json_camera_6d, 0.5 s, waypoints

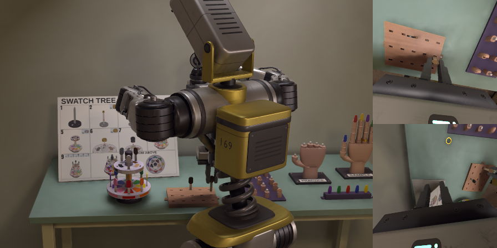R 43 -40 1890, -2 95 31, 41 29 -86, 24. L 87 188 1694, -5 88 47, 99 -1 12, 16. Base. Camera 774, 3 -95 -31
{"right": {"position": [0.043, -0.040, 1.890], "rotation": [0.910, -0.106, 0.400, 0.413, 0.290, -0.863], "gripper": 0.024}, "left": {"position": [0.087, 0.188, 1.694], "rotation": [-0.112, -0.469, 0.876, 0.993, -0.010, 0.121], "gripper": 0.016}, "base": [0.000, 0.000, 0.000]}

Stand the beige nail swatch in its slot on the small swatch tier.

{"right": {"position": [0.043, -0.040, 1.890], "rotation": [0.910, -0.106, 0.400, 0.413, 0.291, -0.863], "gripper": 0.024}, "left": {"position": [0.005, 0.125, 1.669], "rotation": [-0.509, -0.439, 0.740, 0.853, -0.140, 0.504], "gripper": 0.014}, "base": [0.000, 0.000, 0.000]}
